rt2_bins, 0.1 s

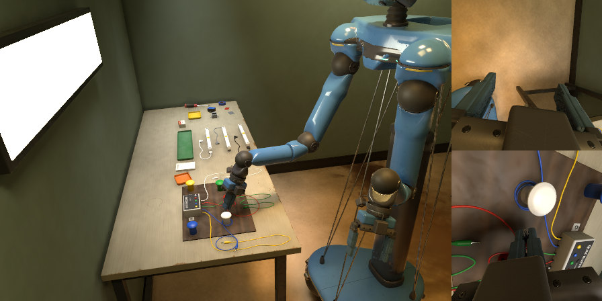R 654 -99 810, 41 6 -91, 87 29 41, 7. L 339 431 938, 31 26 -91, 93 -27 24, 94. Base. Camera 856 1098 1706, -16 -87 -46, -97 22 -7

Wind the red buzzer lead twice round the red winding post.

0 115 136 132 126 128 136 255 128 128 128 128 128 128 0 128 128 128
